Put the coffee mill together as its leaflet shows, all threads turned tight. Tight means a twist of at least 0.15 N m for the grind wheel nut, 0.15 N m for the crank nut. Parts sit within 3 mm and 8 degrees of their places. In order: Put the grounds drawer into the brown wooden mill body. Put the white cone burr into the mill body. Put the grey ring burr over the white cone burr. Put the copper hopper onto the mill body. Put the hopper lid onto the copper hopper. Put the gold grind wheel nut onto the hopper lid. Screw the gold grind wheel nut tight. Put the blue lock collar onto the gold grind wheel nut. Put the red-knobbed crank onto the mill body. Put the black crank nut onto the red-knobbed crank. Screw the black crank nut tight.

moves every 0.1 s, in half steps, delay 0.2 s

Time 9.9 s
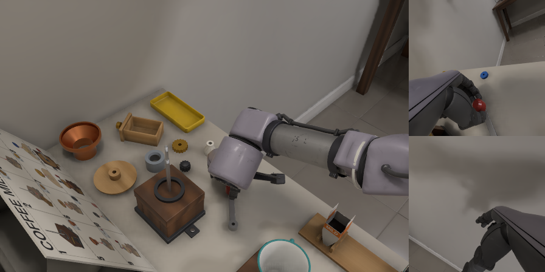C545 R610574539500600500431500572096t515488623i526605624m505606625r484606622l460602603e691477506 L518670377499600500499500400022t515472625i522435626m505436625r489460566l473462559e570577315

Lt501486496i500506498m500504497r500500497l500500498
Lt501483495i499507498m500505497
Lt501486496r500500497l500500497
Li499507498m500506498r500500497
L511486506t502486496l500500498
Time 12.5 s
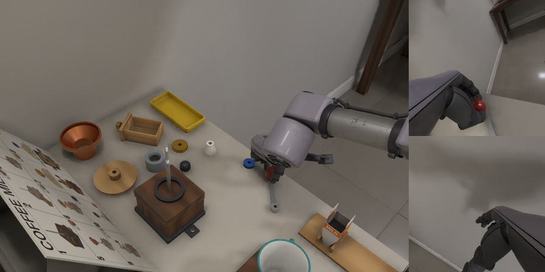C545 R610575539500600500431500572096t515488623i526605624m505606625r484606622l460602603e691477507 L542670389500600499499499400023t515473624i522435625m505435625r488457556l472460551e593579323

Lt500504500i500496500m500496500
Lt500508500i501492500m500491500r500502504l500501503
Li501492500r500501505l501502505
Lr500501505l501502506
Lm500498500r500501506l500501505
L500496500
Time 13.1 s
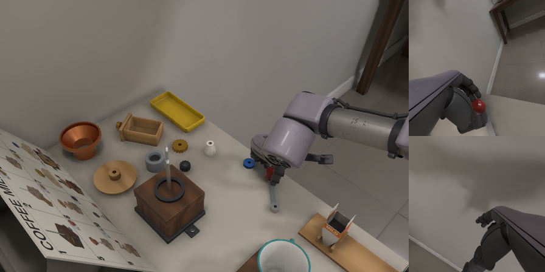C545 R610574539500600500431500572096t515488623i526605624m505606625r484606622l460602603e691477506 L542670389500600499499499400038t514480624i523427625m505427625r488459559l473461554e593579323

L500474500r500501503
L500454500r500500502
L501450498r500500501
L500456500
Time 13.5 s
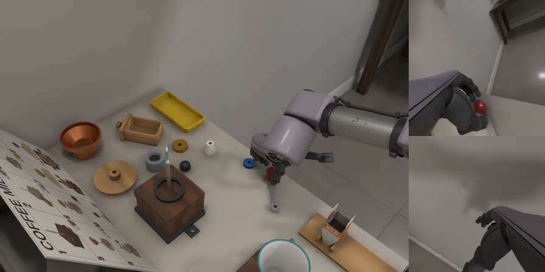C545 R610574539500600500431500572096t515488623i526605624m505606625r484606622l460602603e691477506 L541668389500600499499499400041t514481624i523425625m505425625r489460565l473462559e594579322

L500476500
hold
hold
hold
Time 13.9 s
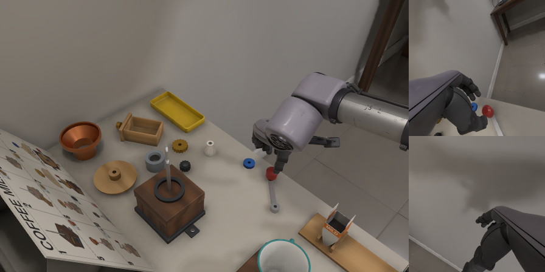C545 R610575539500600500431500572096t515488623i526605624m505606625r484606622l460602603e691477506 L541659389500600499499499400041t514481624i523425625m505425625r489460566l473462559e596577319

B499504493
B498511481
B497518468
B497526456
B496532445
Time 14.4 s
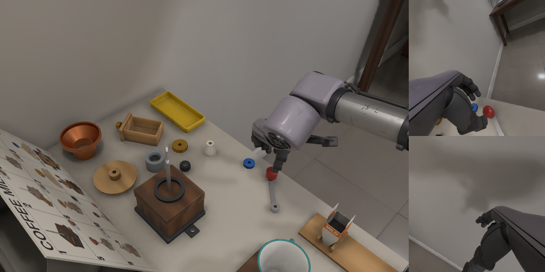C545 R613574538500600500433500574096t515488623i526605624m505606625r484606622l460602603e693477503 L541659389500600499497499400041t514481624i523425625m505425625r489460566l473462559e593577318

B495536438
B495540431
B495543427
B495544425
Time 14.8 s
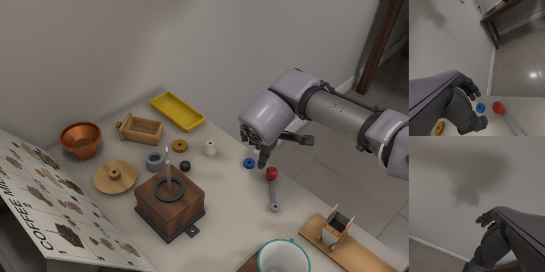C545 R631574526500600500448500585096t515488623i526605624m505606625r484606622l460602603e705477473 L533659393500600499478499402041t514481624i523425625m505425625r489460566l473462559e568577313

B496543427
B496542428
B496538434
B496533442
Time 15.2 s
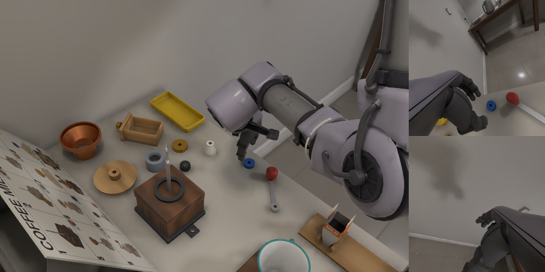C545 R648574509500600500465500594096t515488623i526605624m505606625r484606622l460602603e709477446 L525659398500600499459499409041t514481624i523425625m505425625r489460566l473462559e547577313

B496528451
B497521464
B498514476
B499506488
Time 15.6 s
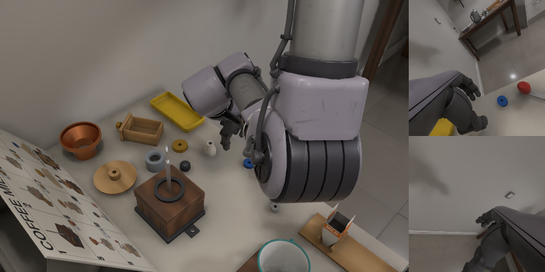C545 R660575492500600500483500599096t515488623i526605624m505606625r484606622l460602603e709477419 L519659405499600499443499418041t514481624i523425625m505425625r489460566l473462559e525577317

hold
hold
hold
hold
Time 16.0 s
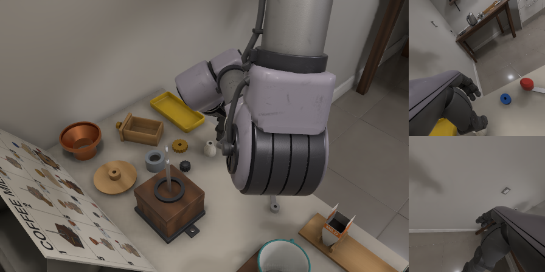C545 R662574487500600500487500599096t515488623i526605624m505606625r484606622l460602603e708477412 L518659407499600499440499420041t514481624i523425625m505425625r489460566l473462559e520577318

hold
L476502508499496497500t501502500i500498500m500499500
L449504516497490496500t501505500i500495500m500495500
L427504523498486495500t500508500i501492500m500492500
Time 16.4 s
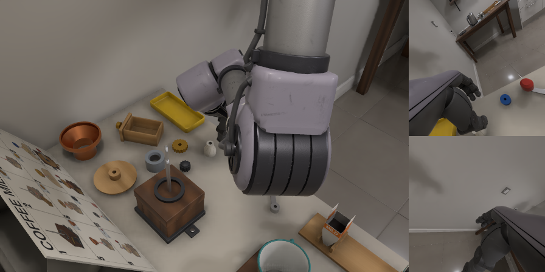C545 R662574487500600500487500599096t515488623i526605624m505606625r484606622l460602603e708477412 L518659407499600499440499420041t514481624i523425625m505425625r489460566l473462559e520577318

L416504526497484494500t500510500i501490500m500490500
L408506528497482494500t500511500i501489500m500489500
L405506529497482492500
L406506528497482492500i500497500
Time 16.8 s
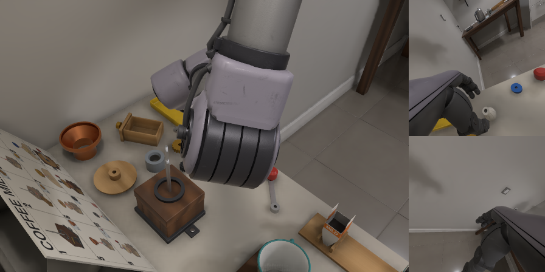C545 R662575487500600500487500599096t515488623i526605624m505606625r484606622l460602603e708477412 L504660411504600497448500415057t515489624i524417625m505417625r489460566l473462559e505576322

L408506528498482495500m500499500
L408506528498482495500
L408506528497482494500
L414504527497484494500
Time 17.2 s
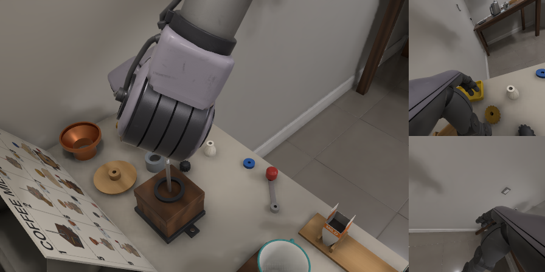C545 R662574487500600500487500599096t515488623i526605624m505606625r484606622l460602603e708477412 L481662418511599496462501408072t515497624i524410625m505410625r489460566l473462559e485573333

L426504524498486495500
L443504518497488496500
L455504512499490497500
L476502508
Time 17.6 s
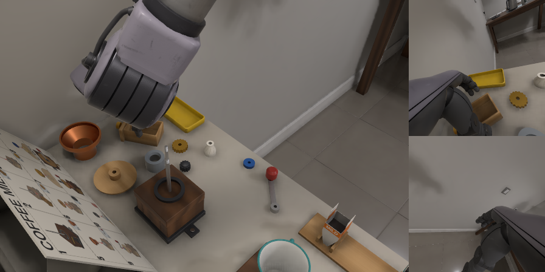C545 R662574487500600500487500599096t515488623i526605624m505606625r484606622l460602603e708477412 L465662423515599496471501404072t515497624i524410625m505410625r489460566l473462559e479571341

hold
hold
hold
hold
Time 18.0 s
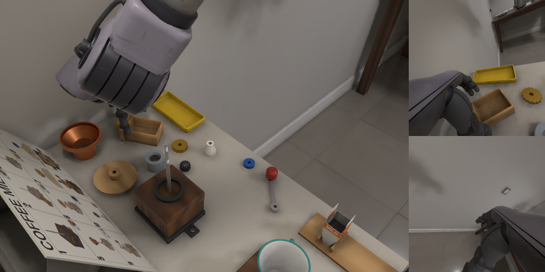C545 R662574487500600500487500599096t515488623i526605624m505606625r484606622l460602603e708477412 L459663425517598496476501403072t515497624i524410625m505410625r489460566l473462559e476570346

L501512498497500501500t500496500i500504500m500503500
L501524498t500495501i500502501m500502500
L500528500t500488500i500505500m500505499r500500498l500500499
L500526500t500497500i500503500m500502500r500500501l500500501
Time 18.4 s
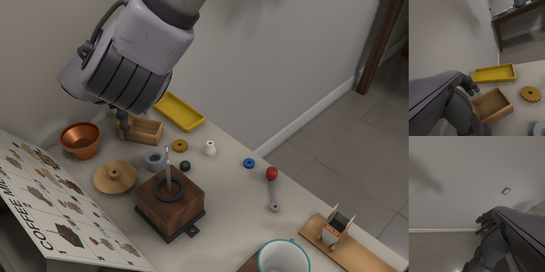C545 R662575487500600500487500599096t515488623i526605624m505606625r484606622l460602603e708477412 L459665424517598495476499403068t515495624i524412625m505411625r489460566l473462559e477571346

L500520500t500497500i500503500m500505500r500500501l500500501
L502514501t500497500i500505500m500505500r500500501
L500508500m500505500
Lt500496500i500505500m500505500
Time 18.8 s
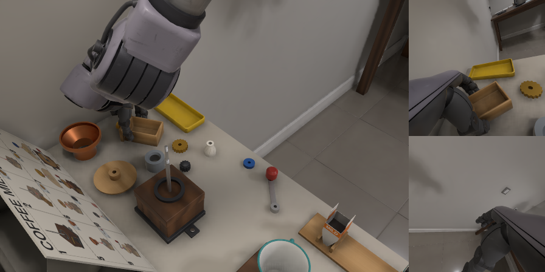C545 R662574487500600500487500599096t515488623i526605624m505606625r484606622l460602603e708477412 L459670424517598495476499403058t515488624i524416626m505416625r489460566l473462560e479573351

Lt500499500i500501500m500501500
Lt500491499i500504499m500503499r500500498l500500498
Lt501482497i499508499m500507498r500500497
Lt501479497i499510499m500509498r500500497l500500497
Lr500500497
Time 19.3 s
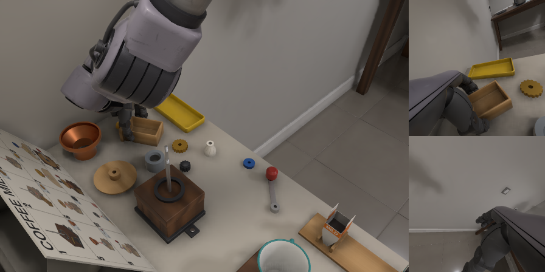C545 R662574487500600500487500599096t515488623i526605624m505606625r484606622l460602603e708477412 L459670424517599495476499403052t515486624i524419625m505419625r489460565l473462559e480573352

Lt502480497i499512499m500511498r500500497l500500498
L502498501r500500497l500500498
L511482497500502500500r500500497l500500498
L521464491500510500500
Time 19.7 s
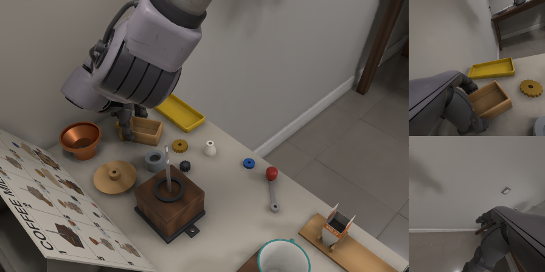C545 R662574487500600500487500599096t515488623i526605624m505606625r484606622l460602603e708477412 L459670424516599495476499403051t515485624i524420625m505419625r489460561l473462556e480573352

L535466485502532501500i499511499r500499497l500499498
L545478483504552500500
L558484481503562499500
L565484475503566499500t502479496r500499499l500499498
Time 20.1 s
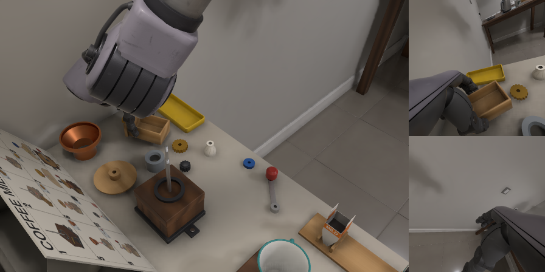C545 R662575487500600500487500599096t515488623i526605624m505606625r484606622l460602603e708477412 L465664422515599494460500408051t515485624i523420625m505420625r488459557l473462553e478572346

L570484474503568499500
L569484473503564499500
L571484472504566500500
L571484472503566499500
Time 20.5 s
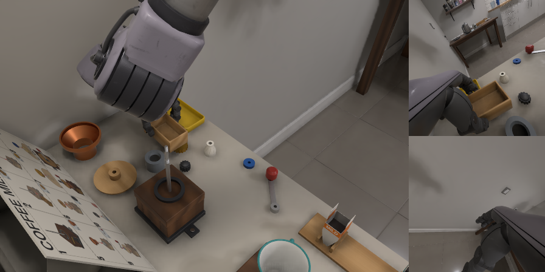C545 R662575487500600500487500599096t515488623i526605624m505606625r484606622l460602603e708477412 L479661417510599490421502438051t515485624i524420625m505420625r488458556l472461551e481573345

L571484472502568501500
L567486472502568501500
L559496465503564499500
L551504459503564499500
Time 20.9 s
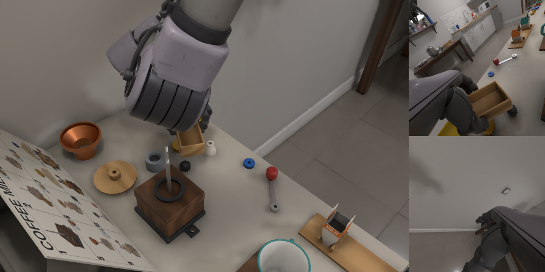C545 R662574487500600500487500599096t515488623i526605624m505606625r484606622l460602603e708477412 L494657410503599490401502484051t515485624i524420625m505420625r488458556l472461551e489578345

L542512450502566501500
L532520447502564501500
L524524447502562501500
L518522453502554501500
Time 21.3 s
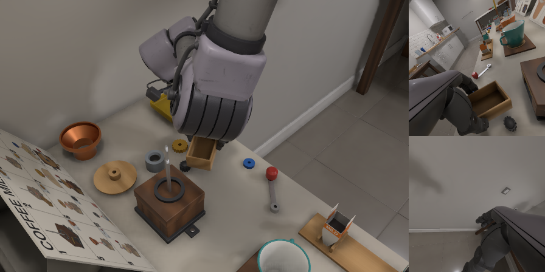C545 R662574487500600500487500599096t515488623i526605624m505606625r484606622l460602603e708477412 L504659401498600492405501532051t515485624i524420625m505420625r488458556l472461551e503583345

L511518463502542501500
L506516472500528500500
L499516477499516502500
L496516478
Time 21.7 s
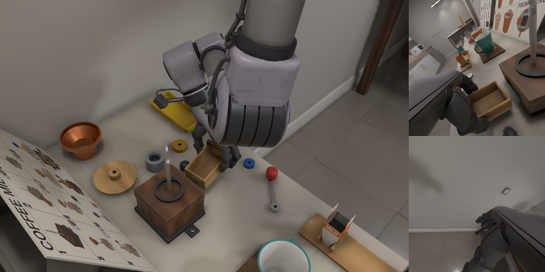C545 R662574487500600500487500599096t515488623i526605624m505606625r484606622l460602603e708477412 L507663391496600495423499563051t515485624i524420625m505420625r488458556l472461551e515585343

L496510486
hold
hold
hold
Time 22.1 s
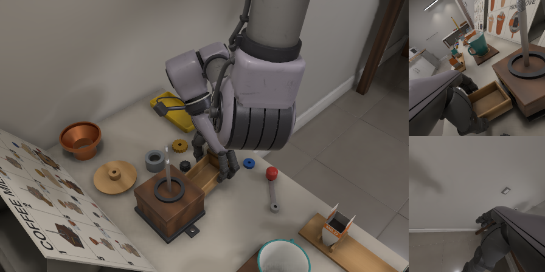C545 R662575487500600500487500599096t515488623i526605624m505606625r484606622l460602603e708477412 L506666388494600495426499567051t515485624i524420625m505420625r488458556l472461551e516585342

hold
L499498497498498499500
L498498495
L495500493498498499500
L494500494
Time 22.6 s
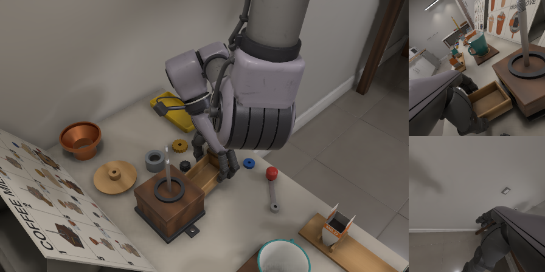C545 R662574487500600500487500599096t515488623i526605624m505606625r484606622l460602603e708477412 L506666388495600495425500567051t515485624i524420625m505420625r488458556l472461551e516585342

L493498496
L496496500
L496494503
L495496504
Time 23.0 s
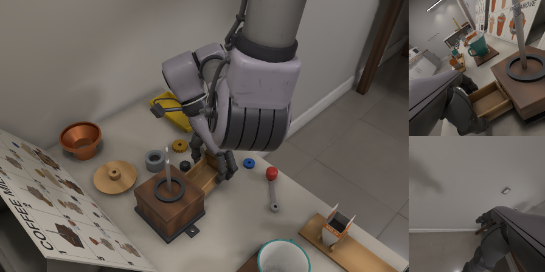C545 R662574487500600500487500599096t515488623i526605624m505606625r484606622l460602603e708477412 L505666386495600494425500566051t515485624i524420625m505420625r488458556l472461551e515584341

L496498500
L496500495499502502500
L495502493
L497502494496502503500
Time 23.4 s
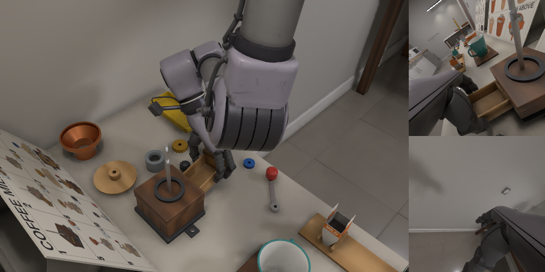C545 R662574487500600500487500599096t515488623i526605624m505606625r484606622l460602603e708477412 L504665387495600494425500566051t515485624i524420625m505420625r488458556l472461551e514584341

L497502494496504503500
L498504495496504503500
L497504492495504504500
L497502494
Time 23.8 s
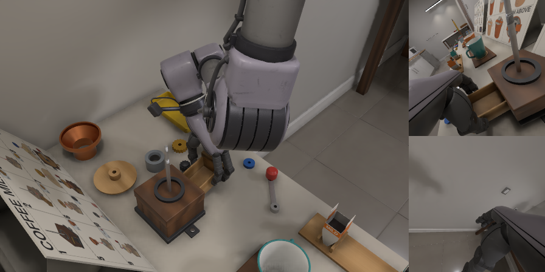C545 R662574487500600500487500599096t515488623i526605624m505606625r484606622l460602603e708477412 L503665385493599492426500567051t515485624i524420625m505420625r488458556l472461551e514584341

L497502494496502503500
L495502493496504503500
L497502494498504504500
L497502492498504504500
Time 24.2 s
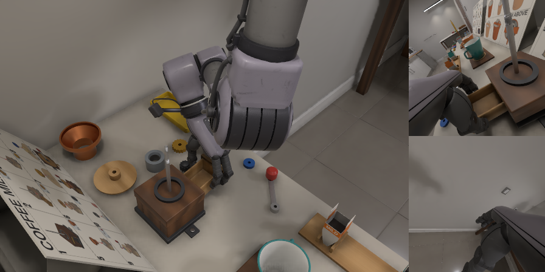C545 R662575487500600500487500599096t515488623i526605624m505606625r484606622l460602603e708477412 L502666384491599490428501569051t515485624i524420625m505420625r488458556l472461551e515585342

L497502492496502503500
L497502494496502503500
L494502494
L493502492
